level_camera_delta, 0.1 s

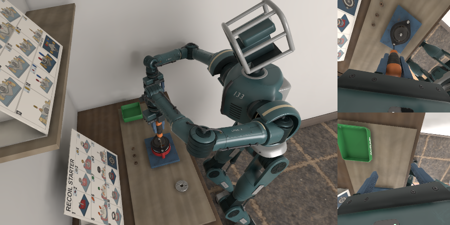R -163 869 1147, -1 100 0, 84 0 55, 92. L -123 791 778, -3 100 1, 84 2 54, 29. Base. Camera 1030, -6 67 74, 100 10 0

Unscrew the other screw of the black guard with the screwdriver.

R500500500 L500500500499560499472
